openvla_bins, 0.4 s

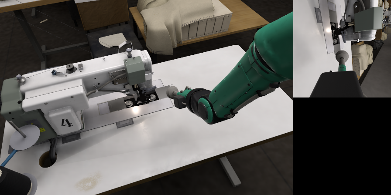R 90 -18 739, -24 -14 96, -20 -96 -19, 40. Camera 744, -5 -64 -77

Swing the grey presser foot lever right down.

109 111 160 171 126 133 255
